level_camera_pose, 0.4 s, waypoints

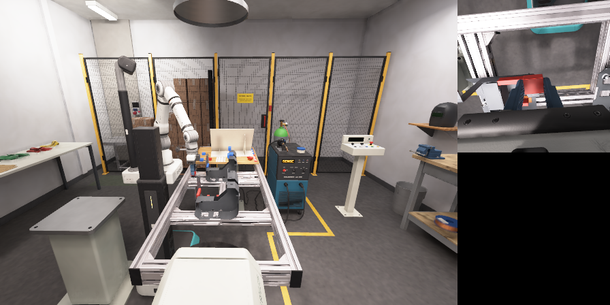R -220 464 1089, 0 100 0, 1 0 100, 31. Base. Camera 638, 0 30 96, 100 0 0
R445616522500600500501500600031 B500500500

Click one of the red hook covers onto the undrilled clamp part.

R445618522500600500502500600000
